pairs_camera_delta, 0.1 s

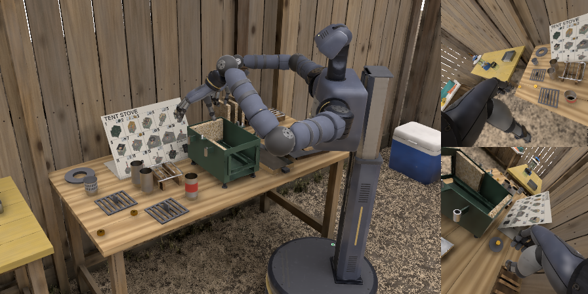R 6 -224 2365, -1 89 46, -80 26 -54, 31, tips 15 24 124, 21 70 125, 4 70 125, -13 70 122, -28 73 109. L -82 -105 1638, 0 89 46, 100 4 -6, 96, tips 15 12 123, 21 -106 124, 4 -106 125, -13 -107 122, -28 -104 102. Base. Camera 1836, 1 -89 -46

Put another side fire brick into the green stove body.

R: position x=+1 y=-17 z=+50 rotation rx=+0.2 ry=+0.0 rz=+0.1 grip=+1 thumb thumb_x=+0 thumb_y=+0 thumb_z=+0 index index_x=+0 index_y=+0 index_z=+0 middle middle_x=+0 middle_y=+0 middle_z=+0 ring ring_x=+0 ring_y=+0 ring_z=+0 little little_x=+0 little_y=+0 little_z=+0 | L: position x=+0 y=+0 z=+0 | base forward=+0 left=+0 turn_left=+0.0
